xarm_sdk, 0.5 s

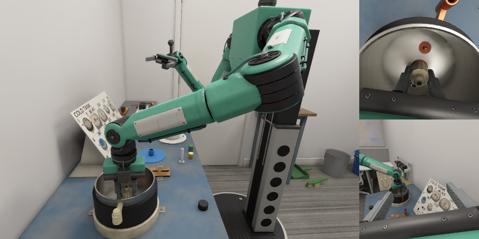R 535 -55 432, 44 89 -8, 88 -42 21, 110. L 591 468 64, 0 0 -100, -99 -14 0, 32. Base. Camera 466 941 471, -5 -95 -32, -100 4 4
right.set_servo_cartesian([534.9, -54.6, 431.8, 111.6, -77.0, 132.5])
right.set_gripper_position(850)
left.set_servo_cartesian([590.7, 468.4, 63.9, 179.9, 0.3, -81.9])
left.set_gripper_position(250)
base.move(0.0, 0.0, 0.0)

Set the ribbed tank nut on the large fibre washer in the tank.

right.set_servo_cartesian([535.4, -55.1, 431.5, 111.3, -77.1, 132.8])
left.set_servo_cartesian([593.7, 464.9, 63.3, 180.1, 0.2, -146.4])
left.set_gripper_position(215)
base.move(0.0, -0.1, 0.0)
